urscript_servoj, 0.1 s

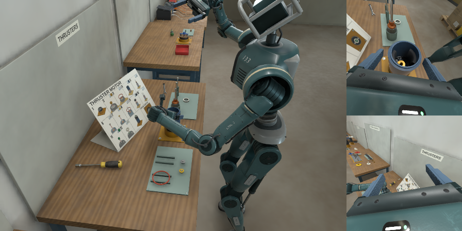R joints 73 66 -23 130 -92 56 3, 412 -165 633, 71 69 -13, 68 -63 37, 110. L joints 36 13 -38 74 -94 84 -77, 445 -28 143, -28 -79 -55, -94 33 0, 107. Torso joints 478. Base. Camera 290 1103 990, 10 -79 -60, -99 -13 0
servoj([1.2681, 1.1466, -0.3995, 2.2655, -1.6094, 0.9854, 0.0551]) # right
rq_move(0) # right
servoj([0.6315, 0.2241, -0.6700, 1.2962, -1.6406, 1.4594, -1.3499]) # left
rq_move(8) # left
set_torso([0.478])
set_base([0.000, 0.000, 0.0000])

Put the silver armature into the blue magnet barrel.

servoj([1.1608, 1.1945, -0.4111, 2.2592, -1.5418, 0.9814, -0.0009]) # right
rq_move(30) # right
servoj([0.6598, 0.2693, -0.6412, 1.3617, -1.6073, 1.4955, -1.2830]) # left
set_base([0.000, 0.000, -0.0004])
